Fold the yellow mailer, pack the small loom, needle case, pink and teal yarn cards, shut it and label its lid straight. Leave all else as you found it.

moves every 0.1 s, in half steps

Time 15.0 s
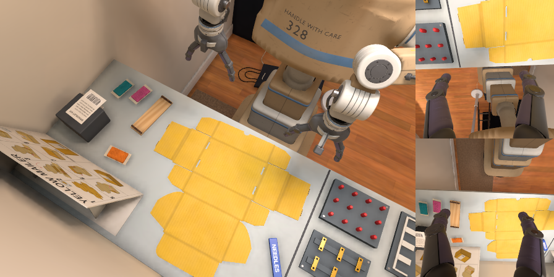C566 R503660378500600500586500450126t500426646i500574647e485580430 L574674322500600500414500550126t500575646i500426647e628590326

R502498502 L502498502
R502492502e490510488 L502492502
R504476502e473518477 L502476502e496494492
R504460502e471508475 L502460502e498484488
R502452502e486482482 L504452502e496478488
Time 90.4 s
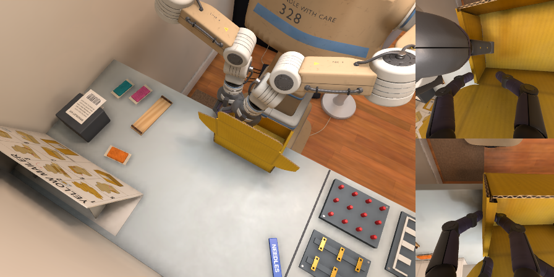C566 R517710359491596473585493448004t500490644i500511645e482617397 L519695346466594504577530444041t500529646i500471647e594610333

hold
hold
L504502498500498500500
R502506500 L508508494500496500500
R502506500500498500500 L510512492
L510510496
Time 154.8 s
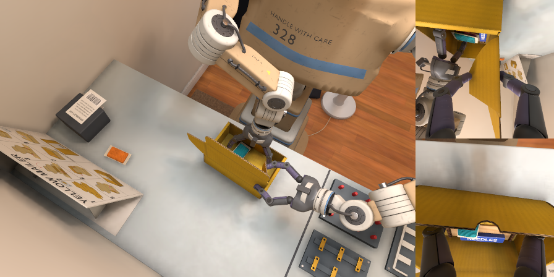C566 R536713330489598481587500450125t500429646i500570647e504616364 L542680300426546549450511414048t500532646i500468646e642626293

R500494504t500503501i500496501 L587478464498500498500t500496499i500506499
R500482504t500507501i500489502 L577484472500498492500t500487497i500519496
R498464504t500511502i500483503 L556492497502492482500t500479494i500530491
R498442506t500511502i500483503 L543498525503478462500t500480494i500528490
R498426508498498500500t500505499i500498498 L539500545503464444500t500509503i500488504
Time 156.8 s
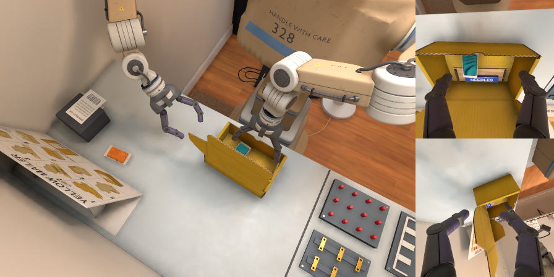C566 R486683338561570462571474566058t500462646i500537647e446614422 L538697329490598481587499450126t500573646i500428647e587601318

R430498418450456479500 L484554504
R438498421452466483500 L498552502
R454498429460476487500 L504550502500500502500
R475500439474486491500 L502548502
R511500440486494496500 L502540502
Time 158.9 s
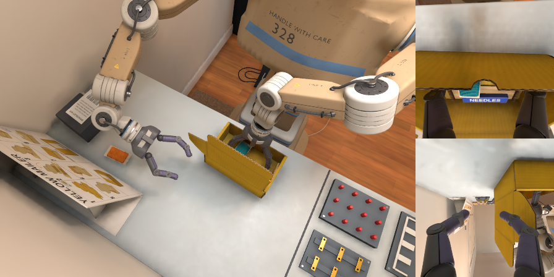C566 R482684311579546459549492587058t500462646i500537647e459629392 L536713329489597480587500450126t500572646i500428646e582615320

Lt500499500
hold
R502496516498504502500
R503496538498512502500
R507496554496514502500
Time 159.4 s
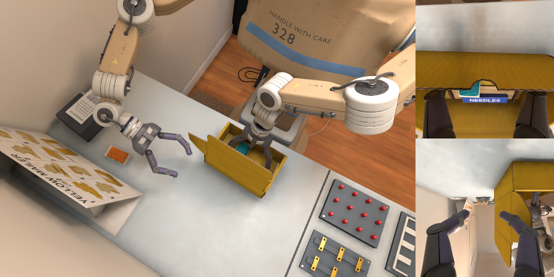C566 R482684314577547456552494585058t500462646i500537647e455628399 L536713329489597481587500450126t500572646i500428646e582615320

R515496554498510502500
R523496543
R529498537500500500500
R533498535e489494532 Li500502501
R535498531e491494524
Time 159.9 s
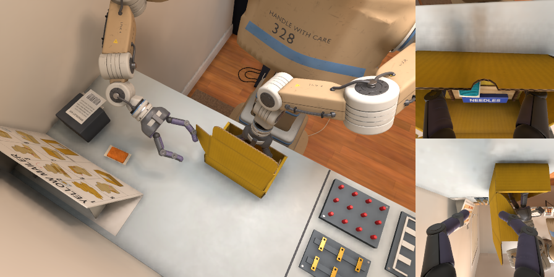C566 R487684325574547452556495583056t500462646i500534647e448627414 L536713329489597481587500450126t500572646i500428646e582615320

R539498523i500503500 Li500503501
R542498515i500504500
R544496507 Lt500498501
R542496497i500505500
R540494489i500506500
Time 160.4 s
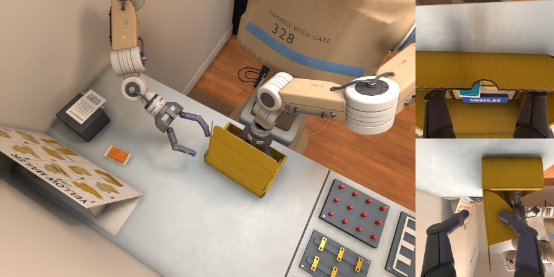C566 R496684328574547452556495583055t500462646i500534646e447627417 L536713329489597481587500450126t500573646i500429647e582615320

R540494485t500501500i500502501
R538492483t500511500i500496501
R532492483
R528492485t500505500i500495500 Lt500497500
R524494487t500503500i500495500
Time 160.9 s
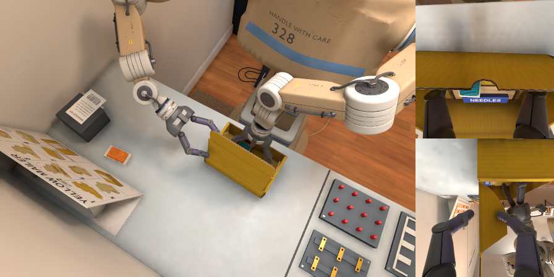C566 R504683324575547453556495583042t500472646i500531647e448628413 L536713329489597480587500450126t500572646i500428646e582615320

R522494488t500504499i500495499 Lt500497501
R520494488t500507498i500492498
R516494488
R516494488 Li500504502
R514494486
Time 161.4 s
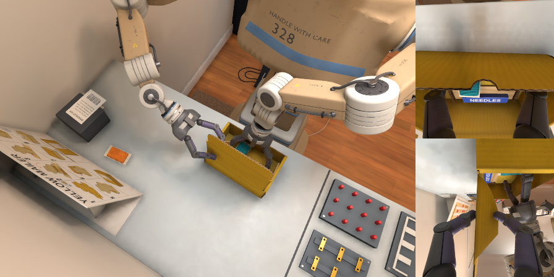C566 R508682321575547453556495583029t500478645i500523645e449629409 L536713329489597480587500450126t500572646i500428646e582615320

R512496484
R510496486t500503500i500496500
R508498490t500503500
R506498492t500503500i500496500
Rt500503500i500496500
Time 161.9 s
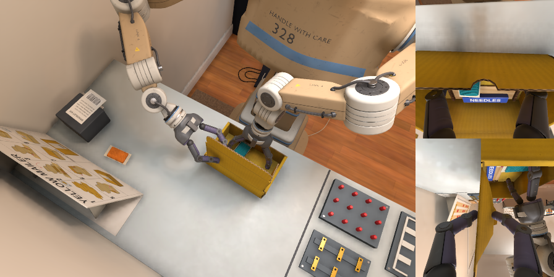C566 R510682318575546452556495583022t500481644i500520645e451629406 L536713329489597481587500450126t500572646i500428647e582615320

Rt500503500i500496500 Li500504501
Rt500503500i500496500
Rt500505499i500494499 L502498500
Rt500506499i500492498
Rt500507498i500491497 Lt500497501i500504501
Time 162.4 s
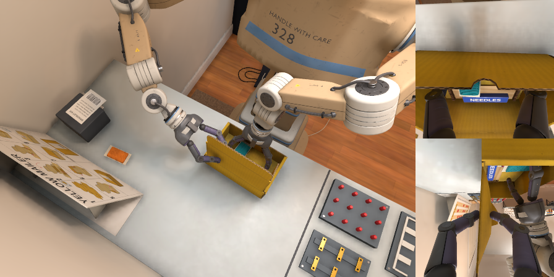C566 R510682318575546452556495583015t500485644i500516645e451629406 L536713328489597481587500450125t500571646i500429647e582615320

Rt500507498i500490497
Rt500507498i500490497
Rt500508498i500490497 L504498502
Rt500506498i500493498 Lt500498501i500502501
hold
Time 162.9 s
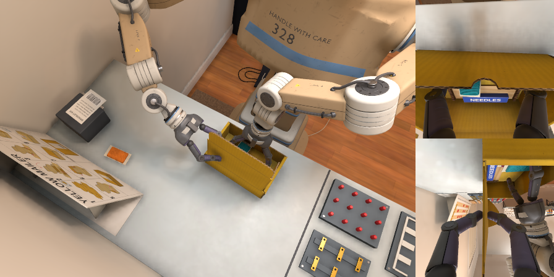C566 R510682318575546452556495583005t500490644i500511644e451629406 L536713329489597481587500450124t500571647i500430647e582615320

Lt500499501
Rt500506498i500491497 Li500501500
hold
Lt500499500
Rt500507498 Lt500500499i500499500
Ri500490496
hold
Lt500501500
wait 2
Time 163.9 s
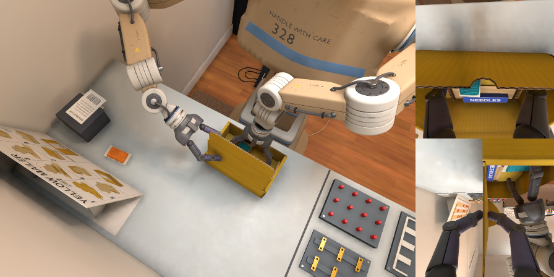C566 R510682318575546452556495583005t500490645i500512645e451629406 L536713329489597481587500450126t500572646i500429647e582615320

hold
Li500499500
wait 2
Rt500504498i500495498
Rt500499500i500499500 Li500500499
Rt500498500i500502500
Rt500496500i500504500
Rt500488500i500511500
Rt500483500i500516501
Rt500487501i500516501
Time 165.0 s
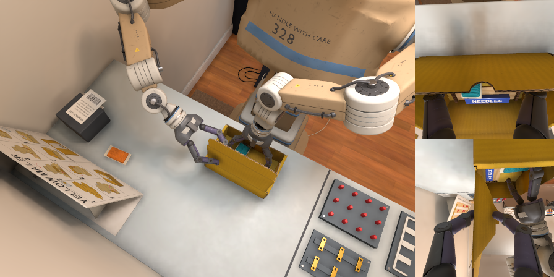C566 R510682318575546452556495583034t500474645i500525646e451629406 L536713329489597481587500450126t500572646i500429646e582615320

Rt500495501i500513501
R498496510t500498500i500511500
R491490526t500499500i500507500
R481486534i500499500
R475484531
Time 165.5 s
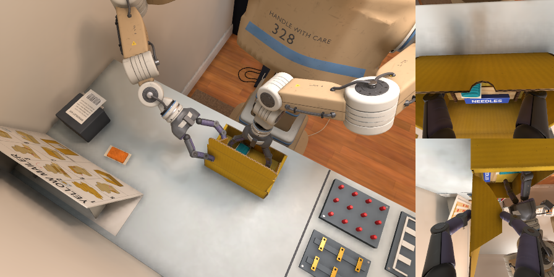C566 R507680323574547452556495583050t500470646i500536646e449628411 L536713329489597481587500450126t500572646i500429646e582615320

R471484525 L504490502t500488500i500513501
R469484523t500505499i500494499 L504474502
R471484523t500512497i500484497 L504454502t500490499i500512500
R473482523t500518494i500475493 L506432502t500494500i500511500
R478482516t500517495i500478494 L512414502500508504500t500495500i500511500
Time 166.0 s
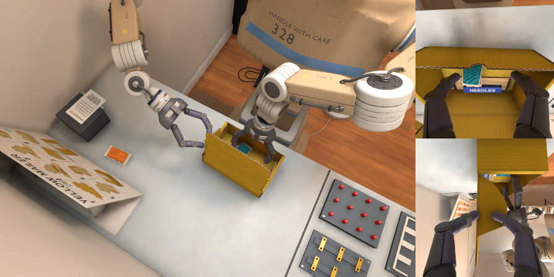C566 R498676328575546452556495583015t500485642i500516642e446625418 L536703329488597481586500450095t500558646i500446647e584609319

R484482512t500489503i500508503 L520394498500522506500t500495500i500511500
R492478504500500504500t500486505i500514506 L536402485502532510500t500494500i500511500e573428456
R502470498500500506500 L557434467504538512500t500492500i500511500
R508462492500500512500 L585462444508544514500t500492500i500512500
R510454488500500518500t500499500 L610474423510550516500t500492500i500511500
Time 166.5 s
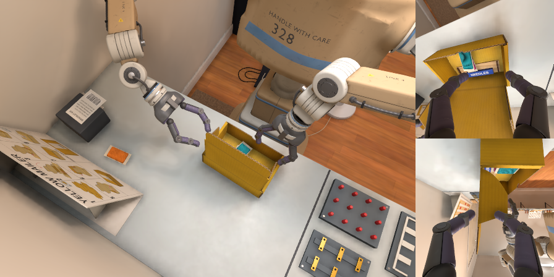C566 R497670328571551452556499583036t500474646i500526647e446621419 L550685321473596491565511425067t500546646i500463647e606596305

R514450484501500524500 L620482417510554518500t500492500i500505500
R520448484501500528500 L612488423506556522500t500492500i500504500e711536463
R520450484501500530500 L583494440505562528500t500511500i500480500e678546490
R518454486501502530500 L545500459503570534500t500527500i500468500e626554503
R520462486503502526500t500512500i500488500 L513512464497578542500t500536498i500462498e580560504
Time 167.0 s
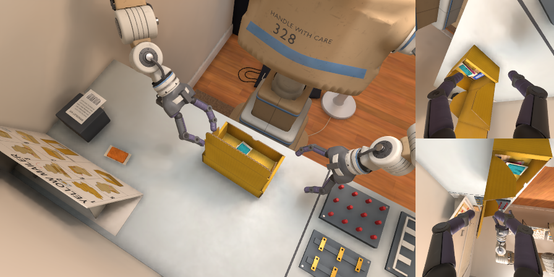C566 R501658323556567452556512582036t500474646i500526647e448608414 L570683306452586517510525404100t500560647i500444648e655605296

R522472486505502524500t500504499i500493498 L495524462491584552500t500535490i500460488e540558501
R526476483504502522500t500503500i500496500 L489534458487582560500t500528486i500468486e510556496
R532478481504504522500t500501500i500498500 L487542460483572562500
R536480481505504524500t500509498i500488497 L487544474485550550500t500508494
R540482479505504524500t500504500i500496500 L488546494491528532500t500504497
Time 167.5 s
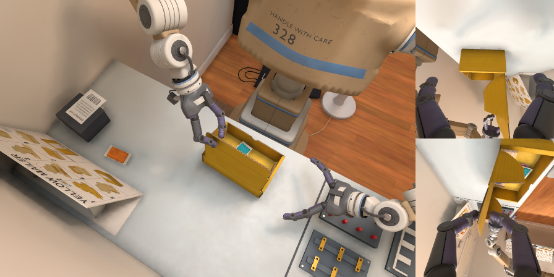C566 R508654318540579454555520581013t500484645i500514645e456597403 L566693297435562544446504416126t500595633i500406634e657620295

R540482479504504522500t500501500i500498500e555452447 L478546520494512514500t500500499
R540484479504504520500t500506498i500491497 L463546545
R536486481504504520500t500514495i500480491 L451540555
R532488483502504518500t500500501i500503501 L449528549
R524490487502504512500t500495503i500509504 L455516537
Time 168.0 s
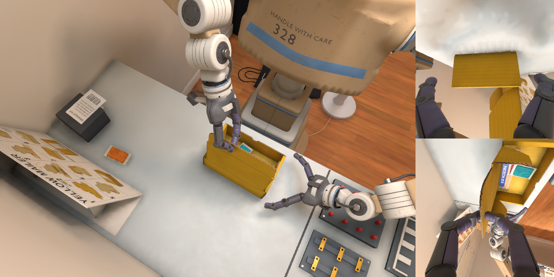C566 R517651312524586456554526580004t500488645i500509644e470587391 L556703307434560545444500417126t500594632i500406634e649629294

R516492492500504508500t500494503i500511504 L461510529
R510494498500502504500t500504499i500494499 L474504521t500490508i500511507
R504496502500500502500t500513495i500481492 L486500510
Rt500505500i500495500 L496498506500500502500t500489508
Rt500498501i500503502 Lt500489507i500513508
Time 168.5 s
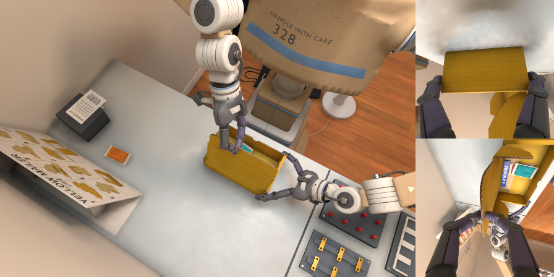C566 R518650311521587456554527580001t500490646i500507645e474585389 L552705310434560545444500417126t500583641i500416641e645631294

Rt500505498i500493498 Lt500502499i500512507
Rt500512493i500482490 Lt500500499i500504502
Rt500517492i500476487 Lt500492503i500514505
Ri500478488 Lt500481507i500522506
Lt500481507i500525507
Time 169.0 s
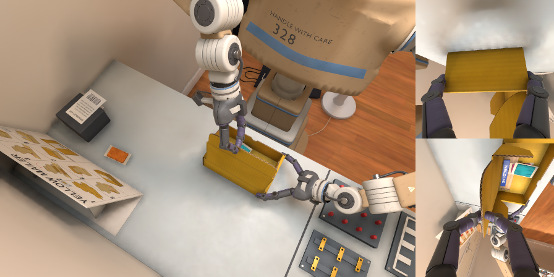C566 R519650311521587456554527580000t500492645i500506645e474585389 L552705310434560545444500417126t500578642i500423644e645631294

L500496502t500482507i500526507
Li500526507
hold
R500498502
R498498500494498504500t500520489i500472483
R498500496486496508500t500521488i500470481
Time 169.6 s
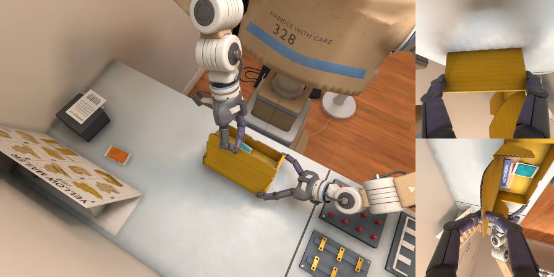C566 R518650311521587455553529580000t500492645i500506645e474584389 L552705310434560545444500417126t500578643i500422644e646631294

R496500494476494515500t500522487
R496502492470494519500
R498502494468494521500
R502504500468496521500
R508506512470498519500 L500498504
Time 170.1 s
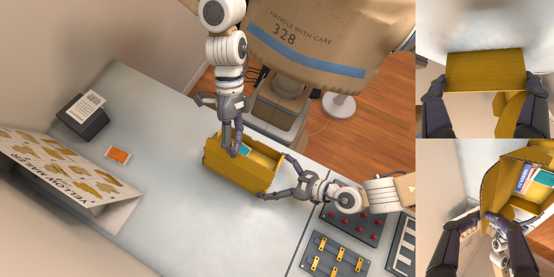C566 R517651309511577437543554572000t500490645i500506645e472585390 L552705310433560545445500417126t500578643i500423644e646631294

R517512528470500519500
R521516536470500517500e518494488
R523518535474500515500
R521522528480500512500
R516528522484500510500
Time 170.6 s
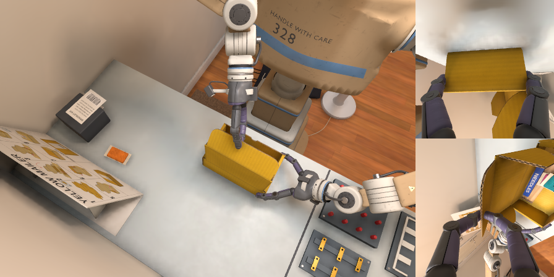C566 R521653316502561420535574557000t500491645i500504644e477583388 L552705310433560544445500417126t500578643i500423644e646631294

R514532520488500508500
R514534518490500508500
R512536516490500508500
R512540514490500506500
R512540514490500506500
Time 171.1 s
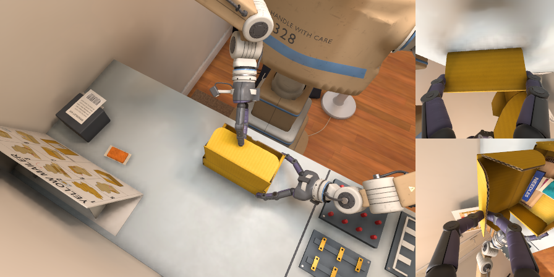C566 R523661320498552414529582549000t500493644i500506645e488585379 L552705310433560545444500417126t500578643i500423644e645631294

R512536514492500504500e573518460
R510528512494500504500t500520489i500468478e565508471
Re534504487
hold
R504506504
